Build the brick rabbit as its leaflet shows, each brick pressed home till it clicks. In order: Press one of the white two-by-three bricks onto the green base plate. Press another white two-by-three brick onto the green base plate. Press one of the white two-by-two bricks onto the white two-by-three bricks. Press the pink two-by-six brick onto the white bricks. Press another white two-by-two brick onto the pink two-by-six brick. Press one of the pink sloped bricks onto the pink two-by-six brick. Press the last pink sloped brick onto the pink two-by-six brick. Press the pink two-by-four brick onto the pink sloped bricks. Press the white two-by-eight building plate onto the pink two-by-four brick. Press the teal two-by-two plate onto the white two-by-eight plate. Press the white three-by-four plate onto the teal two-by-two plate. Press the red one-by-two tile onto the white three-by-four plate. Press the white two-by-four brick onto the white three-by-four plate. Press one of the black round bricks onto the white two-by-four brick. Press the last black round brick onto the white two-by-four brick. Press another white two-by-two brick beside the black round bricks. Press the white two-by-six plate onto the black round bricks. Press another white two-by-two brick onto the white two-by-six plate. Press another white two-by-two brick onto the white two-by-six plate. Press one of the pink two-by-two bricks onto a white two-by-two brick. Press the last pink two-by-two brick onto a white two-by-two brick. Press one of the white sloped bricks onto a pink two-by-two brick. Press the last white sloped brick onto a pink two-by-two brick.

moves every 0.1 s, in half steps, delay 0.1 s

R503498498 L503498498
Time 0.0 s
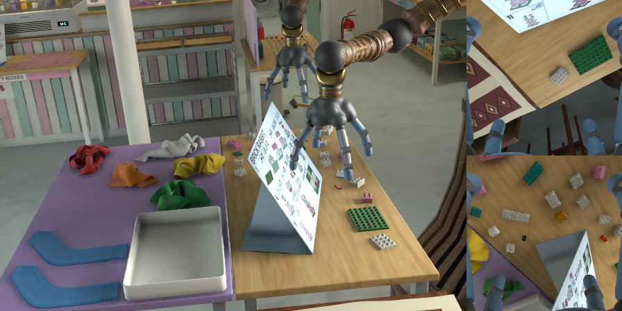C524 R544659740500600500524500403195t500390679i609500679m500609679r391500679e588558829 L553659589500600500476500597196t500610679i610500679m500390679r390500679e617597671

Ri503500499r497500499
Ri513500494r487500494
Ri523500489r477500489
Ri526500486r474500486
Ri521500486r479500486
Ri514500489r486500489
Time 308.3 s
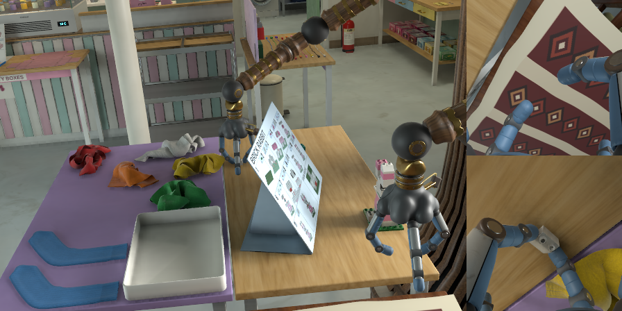C524 R486723737500600500400500501026t500476678i642500661m500522678r358500661e571612783 L584689515500600500600500491053t500536666i646500658m500464666r354500658e679575527

R503438498i492500505r508500505e489474524
R506414491i492500505r508500505e487464532
R510398482i492500505r508500505e486462530
R514396474i492500505r507500504e485462521
R517396467i492500505r507500504e484462513
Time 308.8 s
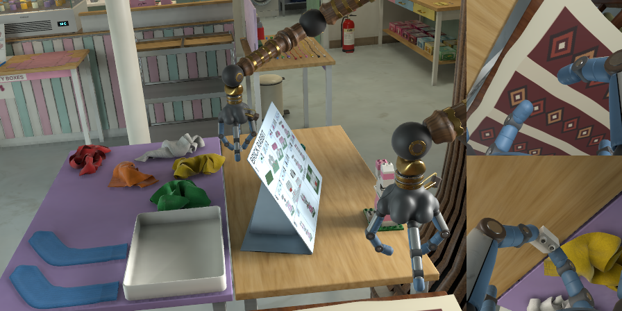C524 R487705734499600500400499501026t500476678i628500670m500522678r372500670e570605792 L584689515500600500600500491053t500536666i646500658m500464666r354500658e679576527

R518398462i492500504r507500504e482462505
R519400459e480462499
R522402457i496500502r506500503e480462494
R526404452i497500501r505500502e479462490
R530408447e479466483
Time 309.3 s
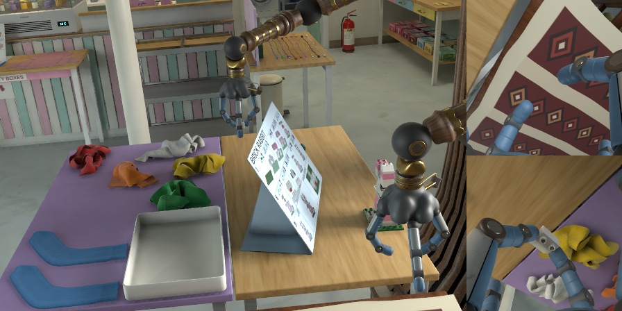C524 R491677723499600500400499501026t500476678i618500676m500522678r381500675e566594797 L584689515500600500600500491053t500536666i646500658m500464666r354500658e679575527

R533410445e479466478
R536414441e478466474
R541420438e478470469
R548428435e480472470
R556438432
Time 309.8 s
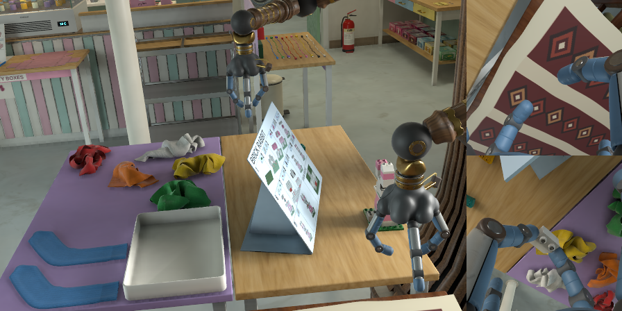C524 R499656709499600500400499501026t500476678i616500677m500522678r384500676e561585793 L584689515500600500600500491053t500536666i646500658m500464666r354500658e679576527

R565450431
R571466430499502498500
R576480429e488502453
R580494429e490504452
R581506430e492512448
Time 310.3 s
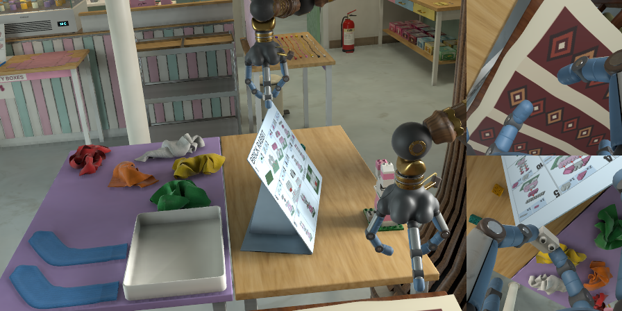C524 R518642687499600500400499502026t500476678i616500677m500522678r384500676e557583784 L584689515500600500600500491053t500536666i646500658m500464666r354500658e679575527

R583516434e496520450
R583522436e498522446
R583526436e500524445
R584528438e502526441
R582530439e504526440
